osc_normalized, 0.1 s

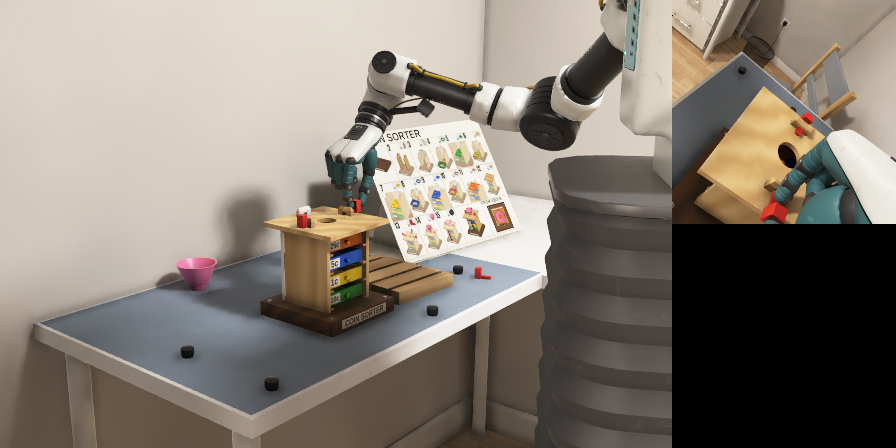R 465 -437 194, 3 1 -100, 48 88 2, 9, tips 15 29 124, 15 61 126, 7 45 65, -10 42 57, -22 42 52. Base. Camera 209 998 516, 19 -95 -24, -98 -20 -1

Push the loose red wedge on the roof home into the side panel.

[0.001, 0.001, 0.002, 0.000, 0.000, 0.000, 0.84, 0.000, 0.009, 0.000, 0.000, 0.000, 0.000, 0.000, 0.000, 0.013, 0.000, -0.003, 0.013, 0.001, -0.008, 0.015, 0.000, 0.000, 0.000]
